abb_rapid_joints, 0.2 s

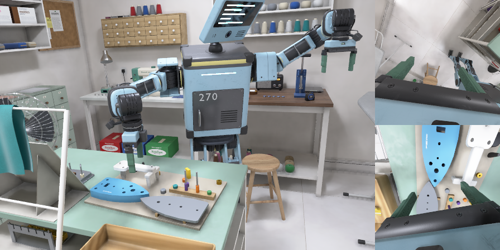R joints 95 42 -73 63 79 -98 117, 588 -379 1035, 0 0 -100, -99 13 0, 110. L joints 24 118 9 103 122 -102 17, 316 485 1271, 0 0 -100, 0 -100 0, 110. Torso joints 493. Base. Camera 1521 -241 1460, -95 5 -31, 7 100 -5
T_ROB_R: MoveAbsJ [95.3,41.7,-72.7,62.8,78.9,-97.9,117.2], vmax, fine, tool0;
T_ROB_R: g_MoveTo 110.0;
T_ROB_L: MoveAbsJ [24.4,117.7,9.3,103.3,122.1,-102.3,16.7], vmax, fine, tool0;
T_ROB_L: g_MoveTo 110.0;
Set_torso [493.5];
Set_base [0.0,0.0,0.0];

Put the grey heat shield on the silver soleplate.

T_ROB_R: MoveAbsJ [97.2,31.4,-74.7,52.4,78.3,-96.5,127.3], vmax, fine, tool0;
T_ROB_L: MoveAbsJ [24.3,117.6,9.2,103.3,122.1,-102.3,16.6], vmax, fine, tool0;
